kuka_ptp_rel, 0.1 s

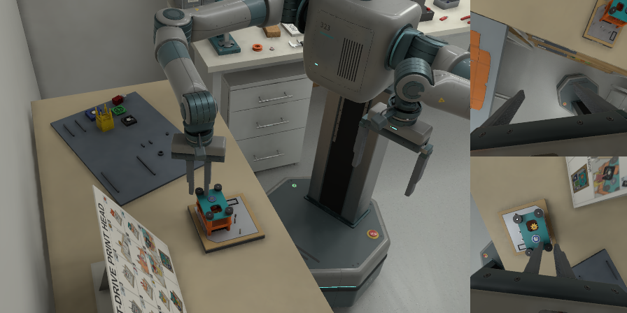R joints 94 15 -96 78 -86 85 -156, 680 -29 101, 1 0 -100, 63 -78 0, 28. L joints 110 66 -87 124 109 -102 61, 454 347 251, 0 0 -100, 0 -100 0, 128. Torso joints 644. Base. Camera 1342 647 1043, -58 -49 -66, -67 74 4

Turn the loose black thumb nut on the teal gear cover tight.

R: PTP_REL {A1 0.17, A2 0.02, A3 -0.28, A4 0.05, A5 0.19, A6 -0.06, A7 11.95}
R: GRIP(15.6)
